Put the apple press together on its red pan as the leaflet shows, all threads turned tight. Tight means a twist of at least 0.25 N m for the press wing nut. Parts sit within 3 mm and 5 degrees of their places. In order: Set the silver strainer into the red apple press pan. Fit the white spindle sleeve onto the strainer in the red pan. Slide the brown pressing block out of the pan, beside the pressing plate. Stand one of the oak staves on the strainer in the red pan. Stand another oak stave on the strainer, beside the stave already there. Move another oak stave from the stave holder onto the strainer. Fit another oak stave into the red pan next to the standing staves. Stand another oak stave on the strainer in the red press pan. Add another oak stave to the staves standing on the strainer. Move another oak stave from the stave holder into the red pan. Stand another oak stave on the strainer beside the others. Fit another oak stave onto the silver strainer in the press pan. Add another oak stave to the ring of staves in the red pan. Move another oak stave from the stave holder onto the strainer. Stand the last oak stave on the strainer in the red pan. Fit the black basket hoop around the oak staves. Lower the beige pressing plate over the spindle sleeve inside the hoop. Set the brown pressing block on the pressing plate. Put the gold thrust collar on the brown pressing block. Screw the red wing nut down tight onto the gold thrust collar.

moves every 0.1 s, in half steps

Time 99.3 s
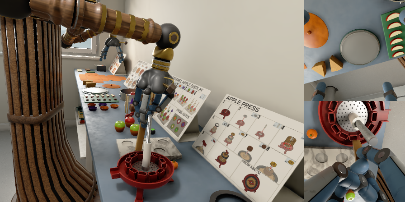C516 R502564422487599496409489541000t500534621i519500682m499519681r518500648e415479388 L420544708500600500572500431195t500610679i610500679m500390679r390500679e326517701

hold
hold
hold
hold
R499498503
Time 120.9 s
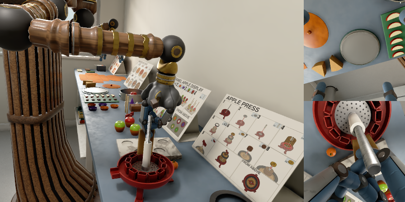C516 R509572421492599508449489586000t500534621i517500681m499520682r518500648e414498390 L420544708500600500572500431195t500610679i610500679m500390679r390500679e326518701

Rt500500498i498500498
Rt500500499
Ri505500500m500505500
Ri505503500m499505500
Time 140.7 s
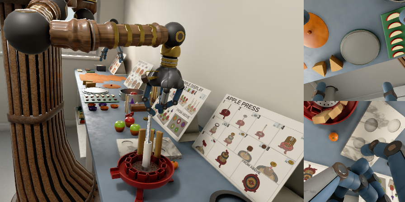C516 R515562445497600508500492600000t500535621i530500679m500530679r518500648e424500393 L420544709500600500572500431195t500610679i610500679m500390679r390500679e326518701

R495504610501504502500e553516523
R495504610503504501500e554512524
R494504608503506501500
R493502606503506501500t500500501
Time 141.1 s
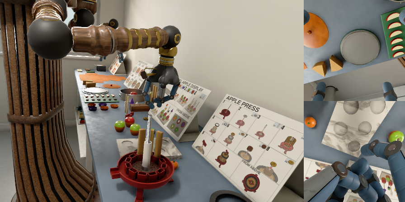C516 R514563466496600508504492600000t500534619i530500679m500530679r518500648e435502398 L420544709500600500572500431195t500610679i610500679m500390679r390500679e326518701

R494502608503506501500t500500502
R495502607501506502500e567512540
R495504607501506502500t500500502e570508545
R494504608503506501500e566514549
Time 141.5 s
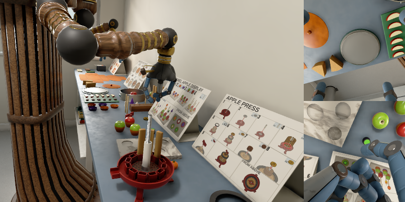C516 R513564493496600509510492599000t500534621i530500679m500530679r518500648e450505407 L420544709500600500572500431195t500610679i610500679m500390679r390500679e326518701

R494502608503506501500t500500499e566514554
R493502606e568514560
R493504606502504499500e567510563
R495504607502506499500t500500501
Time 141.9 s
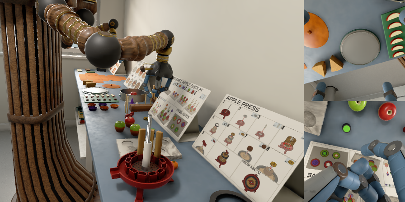C516 R512565514495599509513491599000t500534619i530500679m500530679r518500648e465508420 L420544709500600500572500431195t500610679i610500679m500390679r390500679e326518701

R495502607503506501500
R494502605503506501500t500500502
R492504605503506501500e556508581
R493504606503506501500e554504584
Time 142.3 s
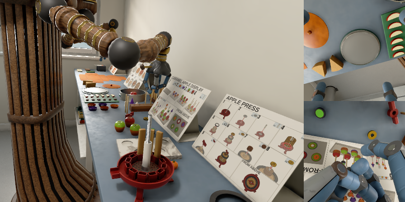C516 R511566541495599510518491598000t500534621i530500679m500530679r518500647e479510437 L420544709500600500572500431195t500610679i610500679m500390679r390500679e326518701

R494502605502506499500e551504588
R494502605502506499500t500499499e545506589
R494502605503506501500e540506592
R494502605503506501500e537502594
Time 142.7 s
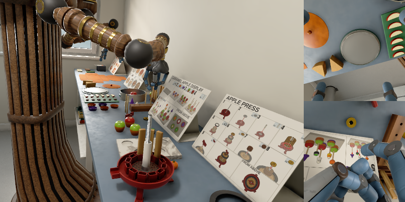C516 R511567562495599510522491597000t500534620i530500679m500530679r518500648e489511457 L420544709500600500572500431195t500610679i610500679m500390679r390500679e326518701

R496504604502506499500e532500595
R499502605502506499500t500500501e528498595
R499502605502506499500t500500502e523498598
R501502604502506499500e518496598
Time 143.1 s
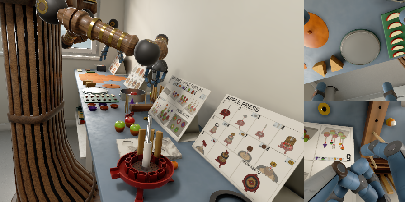C516 R510568589494599511528491596000t500534620i530500679m500530679r518500647e496510479 L420544709500600500572500431195t500610679i610500679m500390679r390500679e326518701

R505502604503506498500t500500502e514494599
R508502604504506500500e508492597
R509502603504506500500t500500499e504490602
R510502601502506499500e498488603
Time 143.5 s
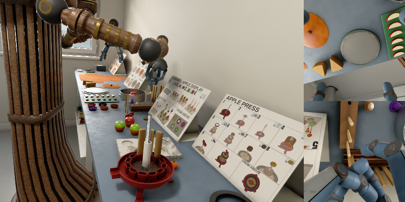C516 R512569613494599512532491594000t500534621i530500679m500530679r518500648e498508502 L420544709500600500572500431195t500610679i610500679m500390679r390500679e326518701

R511502602503506498500e493488604
R514502603503506498500e487486605
R516502602503506498500t500500501e482484608
R516502602503506498500t500500502e475482612
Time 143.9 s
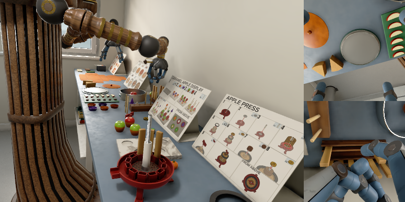C516 R515570636493599512536491593000t500534620i530500679m500530679r518500647e495504526 L420544709500600500572500431195t500610679i610500679m500390679r390500679e326518701

R515502598503506498500t500500502e469480609
R511500579e469480590
R509498555502502496500
R505496525502502496500t500499499
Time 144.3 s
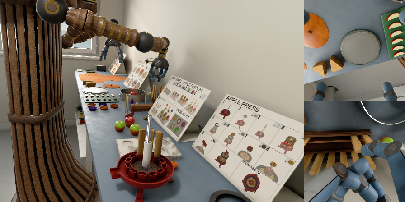C516 R517571654493599513539491592000t500535621i530500679m500530679r518500648e489500546 L420545709500600500572500431195t500610679i610500679m500390679r390500679e326518701

R502496503
hold
hold
Rt500500501
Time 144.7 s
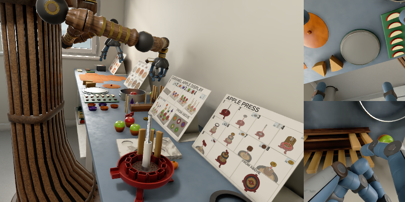C516 R518571655494599514539490591000t500534619i530500679m500530679r518500648e489500546 L420544709500600500572500431195t500610679i610500679m500390679r390500679e326518701

Rt500500502
R499504498
R498516497t500500502
R498532497
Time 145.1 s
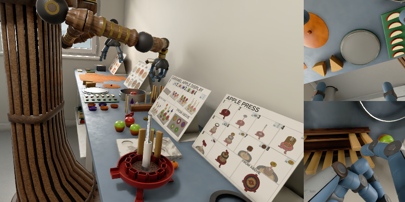C516 R518572655495599514539490591000t500534621i530500679m500530679r518500648e488501546 L420544709500600500572500431195t500610679i610500679m500390679r390500679e326518701

R498544497t500500499
R498546497
R498538497
R498530497t500500501
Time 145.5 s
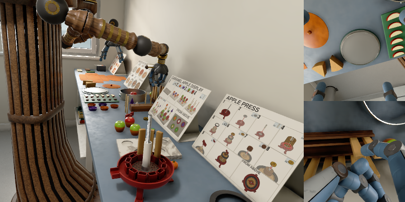C516 R518582655494599513539490591000t500534619i530500679m500530679r518500648e486506547 L420544709500600500572500431195t500610679i610500679m500390679r390500679e326518701

R498520497
R498512497t500500502
hold
hold
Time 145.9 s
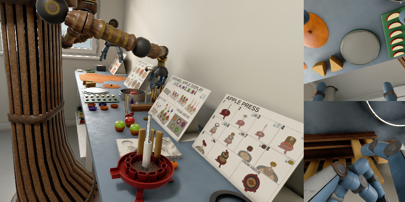C516 R518586655495599514539490591000t500534621i530500679m500530679r518500647e486508547 L420544709500600500572500431195t500610679i610500679m500390679r390500679e326518701

hold
Rt500499499
hold
R497498495
hold
Rt500500501
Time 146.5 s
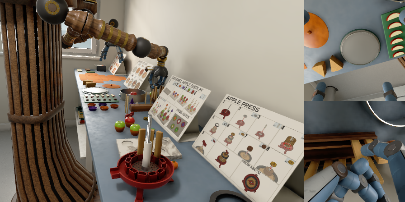C516 R518586655495599514539490591000t500534619i530500679m500530679r518500648e486508547 L420544709500600500572500431195t500610679i610500679m500390679r390500679e326518701

Rt500500502
hold
Ri495500500m500495500
Rt500500501
Rt500500499i495500500m500495500
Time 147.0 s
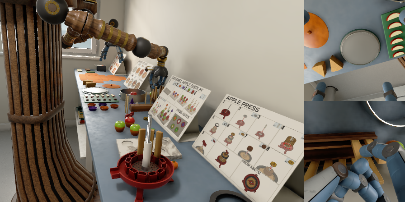C516 R518586655495599514539490591000t500534621i526500679m500526679r518500648e486508547 L420544709500600500572500431195t500610679i610500679m500390679r390500679e326518701

Ri495500500m500495500
Ri495500500m500495500
Rt500500501i495500500m500495500
Ri495500500m500495500
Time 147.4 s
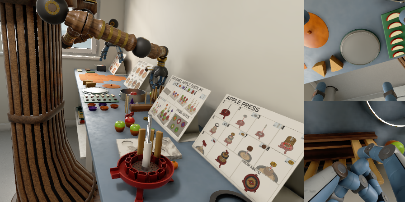C516 R518586655495599514539490591000t500534620i521500679m500521680r518500648e486508547 L420544709500600500572500431195t500610679i610500679m500390679r390500679e326518701

Rt500500502i495500500m500495500
Ri495500500m500495500
Ri495501499m501495499
R496498498i495502499m502494499
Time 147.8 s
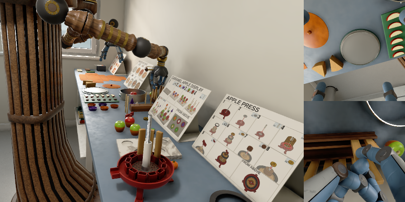C516 R518586655495599514539490591000t500534621i518499680m499519681r518500648e486508547 L420544709500600500572500431195t500610679i610500679m500390679r390500679e326518701

Rt500500499i494504499m503493498
Ri494505499m504492497
R498496497i492506497m505489494
R498486497
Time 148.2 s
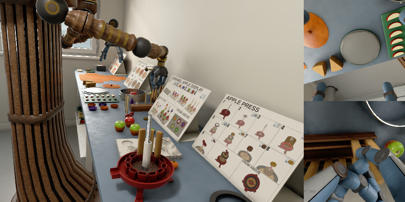C516 R518585655495599514539490591000t500534620i517499681m499519681r518500648e486508546 L420544709500600500572500431195t500610679i610500679m500390679r390500679e326518701

R498470497e505480504
R495442496t500500501i499502498m502494496e510468501
R493418495i500503499m503492496e512460497
R490402494i500504499m505490495
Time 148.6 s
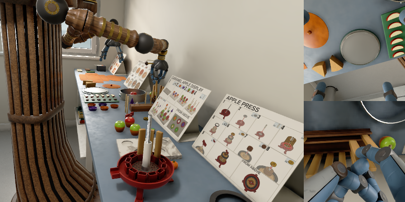C516 R517571654495599514540489591000t500534621i519498681m499517680r518500647e489502544 L420544709500600500572500431195t500610679i610500679m500390679r390500679e326518701

R488398488t500500501i496506497m506489494
R486404469t500500499i492507496m507489495
R487416445i488508494m507490495e526472453
R488442419e530482429
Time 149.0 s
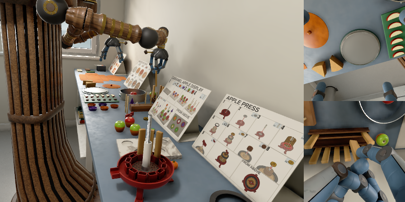C516 R515552646496599514539489591000t500534620i519499681m500516680r518500648e494495536 L420545709500600500572500431195t500610679i610500679m500390679r390500679e326518701

R488466400
R489484390498500504500t500500501i493502497m501497499
R489490390e516514409
R492492391t500500502e512510410
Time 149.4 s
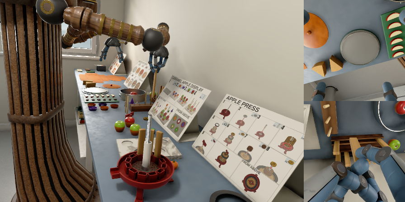C516 R513549626495599514540489591000t500534620i518498680m498518680r518500647e500497514 L420544709500600500572500431195t500610679i610500679m500390679r390500679e326518701

R494494390497500502500i495502498e507512413
R495494389i496503499m502495498e502512413
R495492389t500500499e499510410
R498492390498500504500e494508411
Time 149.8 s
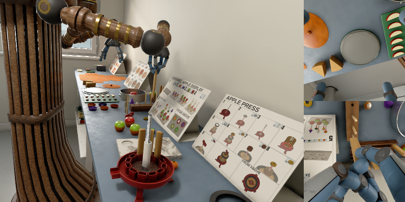C516 R512547599495599513540490591000t500534620i517498681m498518681r518500648e500500492 L420544709501600500572500431195t500610679i610500679m500390679r390500679e325518701

R500494389
R503492390495500503500
R503492390e483498415
R501492391e482468402
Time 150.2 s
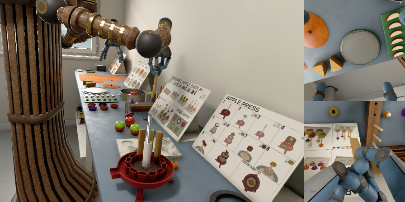C516 R513545578494599512540492591000t500534620i517498681m498518681r518500648e497501471 L420544709500600500572500431195t500610679i610500679m500390679r390500679e325518701

R501492391e477464402
R503490390e470484409
R503492390498500504500e464498415
R503492390e460500419
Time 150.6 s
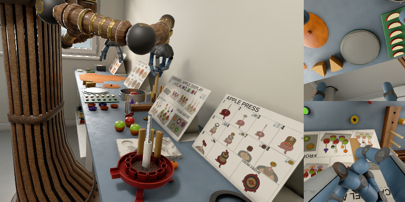C516 R514544552494599511540493591000t500534620i517498681m498518681r518500648e490497449 L420544709501600500572500431195t500610679i610500679m500390679r390500679e325518701

R504492391e458476416
R504492391e454458413
R503490390497500502500e451468420
R503490390e448484426
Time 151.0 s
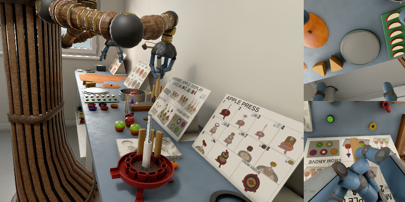C516 R514542528493599510540494591000t500534620i517498681m498518681r518500648e479491430 L420544709501600500572500431195t500610679i610500679m500390679r390500679e325518700

R503492390
R501492391
R502490392497500499500e439488439
R502490392e439450439
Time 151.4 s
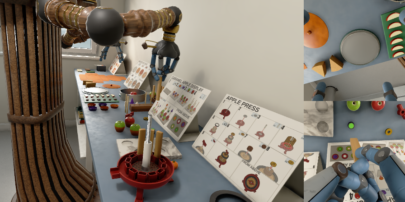C516 R515540504493599509540494591000t500534620i517498681m498518681r518500648e465491415 L420544709500600500572500431195t500610679i610500679m500390679r390500679e326518701

R502490392497500502500e438450441
R502490392e438474450
R502492392e442492460
R504492391497502499500e441496463
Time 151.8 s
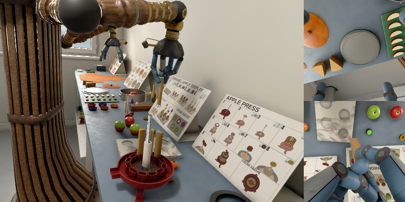C516 R516538481492599508540496591000t500534620i517498681m498518681r518500648e451484403 L420544709500600500572500431195t500610679i610500679m500390679r390500679e326518701

R504492391e443490466
R502490392
R500490393497500502500e453468474
R500490393e454448476
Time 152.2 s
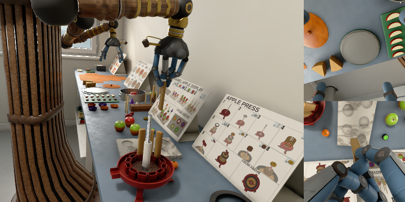C516 R517537457492599507541497591000t500534620i517498681m498518681r518500647e438481396 L420544708500600500572500431195t500610679i610500679m500390679r390500679e326518701

R503490394e450462478
R503490394e458484483
R502490392497500499500e464492486
R502492392e471492489
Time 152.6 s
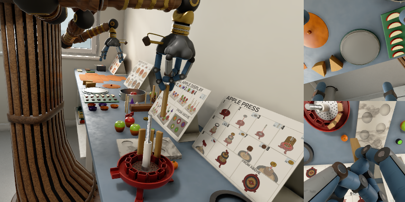C516 R518535436492599507541497591000t500534620i517498681m498518681r518500648e428475392 L420544709500600500572500431195t500610679i610500679m500390679r390500679e326518701

R503492394e474494492
R501496395496500500500e480496493
R501506402e485500495
R501542434e489518497
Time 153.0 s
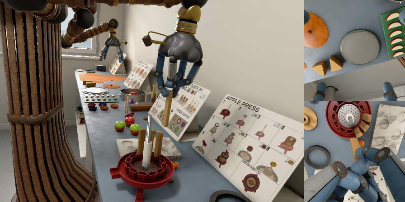C516 R519535413491599506541498591000t500534620i517498681m498518681r518500647e423475390 L420544708500600500572500431195t500610679i610500679m500390679r390500679e326518701

R499580470e495538499
R499600494e497550502 Le499498503
R498600501e498556504
R498580504e498544504
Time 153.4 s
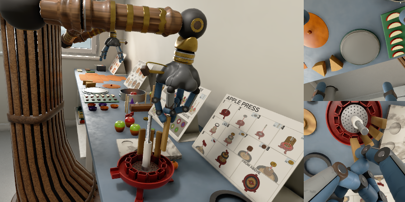C516 R519557409491599506541499591000t500534620i517498681m498518681r518500648e422485390 L420544708500600500572500431195t500610679i610500679m500390679r390500679e326517701

R497558502e499530503
R497528502
hold
hold
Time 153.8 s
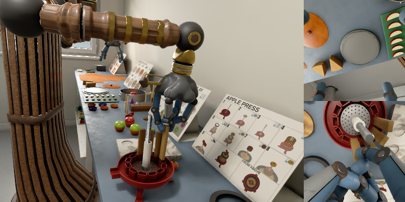C516 R519563409491599505541499591000t500534620i517498681m498518681r518500647e422489390 L420544708500600500572500431195t500610679i610500679m500390679r390500679e326517701

R498498501
hold
hold
R499498503
